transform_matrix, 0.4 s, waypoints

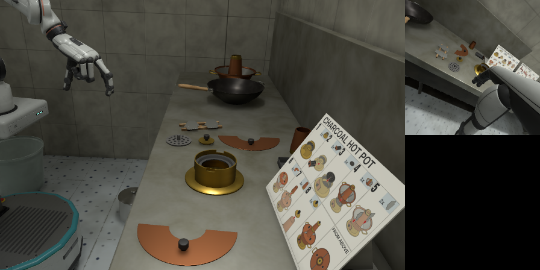R 533 -77 240, 0 0 -100, 100 0 0, 136, tips 21 -16 175, 33 148 177, 9 149 178, -14 57 95, -31 54 89. Base. Camera 1118 -1153 593, -13 90 -41, 99 16 4
matrix: 0.000 1.000 0.000 0.533 1.000 0.000 -0.001 -0.077 -0.001 0.000 -1.000 0.240; gripper: 0.136; thumb: 0.021 -0.016 0.175; index: 0.033 0.148 0.177; middle: 0.009 0.149 0.178; ring: -0.014 0.057 0.095; little: -0.031 0.054 0.089
base: 0.000 0.000 0.000

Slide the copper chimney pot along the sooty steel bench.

matrix: 0.000 1.000 0.000 0.533 1.000 0.000 0.000 -0.079 0.000 0.000 -1.000 0.240; thumb: 0.021 -0.015 0.175; ring: -0.014 0.057 0.094; little: -0.029 0.055 0.085
base: 0.000 0.030 0.001
